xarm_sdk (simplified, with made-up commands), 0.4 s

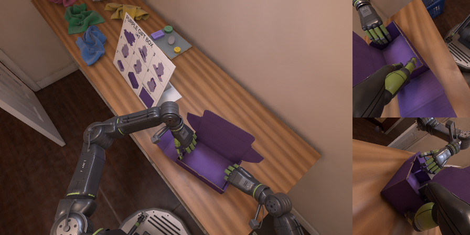R 495 -122 793, 31 22 -93, -5 98 21, 3, tips 18 41 121, 25 58 125, 5 59 124, -12 60 121, -27 62 110. L 487 148 826, 3 30 -95, 1 95 30, 0, tips 65 -96 79, 23 -80 105, 5 -84 111, -13 -78 106, -32 -68 91. Base. Camera 233 -17 1666, 38 25 -89, 56 -83 0
right.set_servo_cartesian([495.5, -122.1, 793.3, 167.1, 18.2, 178.7])
right.set_gripper_position(27)
right.move_thumb(17.5, 40.6, 121.4)
right.move_index(24.7, 58.0, 124.9)
right.move_middle(4.7, 59.4, 124.1)
right.move_ring(-12.0, 60.0, 121.0)
right.move_little(-26.8, 62.3, 109.6)
left.set_servo_cartesian([487.2, 148.0, 826.0, 162.3, 1.2, 178.9])
left.set_gripper_position(0)
left.move_thumb(64.6, -95.7, 79.3)
left.move_index(22.9, -80.1, 104.9)
left.move_middle(4.5, -84.0, 111.3)
left.move_ring(-13.3, -78.2, 105.8)
left.move_little(-31.6, -68.4, 90.9)
base.move(0.0, 0.0, 0.0)

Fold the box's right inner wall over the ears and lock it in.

right.set_servo_cartesian([499.7, -122.8, 789.5, 166.6, 26.2, 178.1])
right.set_gripper_position(0)
right.move_thumb(15.4, 53.9, 116.5)
right.move_index(20.3, 46.3, 120.4)
right.move_middle(4.3, 56.8, 123.1)
right.move_ring(-11.7, 54.1, 118.9)
right.move_little(-27.3, 59.0, 108.9)
left.set_servo_cartesian([485.8, 151.3, 813.8, 160.0, 0.1, 178.9])
left.move_thumb(64.1, -96.0, 79.4)
left.move_index(24.9, -84.1, 106.9)
left.move_middle(4.4, -84.6, 111.1)
left.move_ring(-15.7, -82.4, 108.1)
left.move_little(-31.6, -68.5, 90.7)
